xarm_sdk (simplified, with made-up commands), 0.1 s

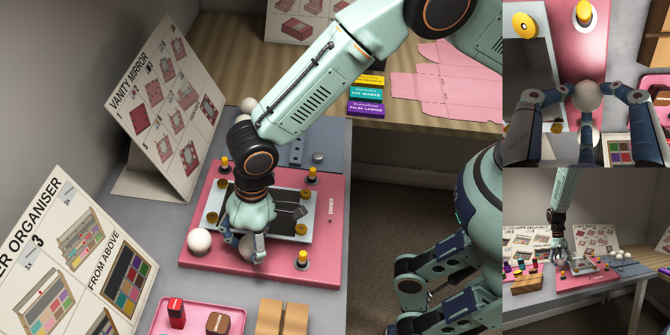R 505 227 66, 0 0 -100, 53 85 0, 41, tips 0 -28 146, 26 16 146, -24 15 146. Base. Camera 407 822 841, 12 -72 -68, -99 -17 1
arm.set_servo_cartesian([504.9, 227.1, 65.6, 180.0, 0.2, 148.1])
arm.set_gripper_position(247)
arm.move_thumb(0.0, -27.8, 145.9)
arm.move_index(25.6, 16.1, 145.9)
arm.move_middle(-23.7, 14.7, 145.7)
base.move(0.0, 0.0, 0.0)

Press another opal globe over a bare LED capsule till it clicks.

arm.set_servo_cartesian([504.8, 226.4, 65.0, 179.9, 0.2, 148.1])
arm.set_gripper_position(160)
arm.move_thumb(0.0, -4.4, 135.6)
arm.move_index(-2.6, -2.9, 129.3)
arm.move_middle(3.1, -0.9, 130.7)
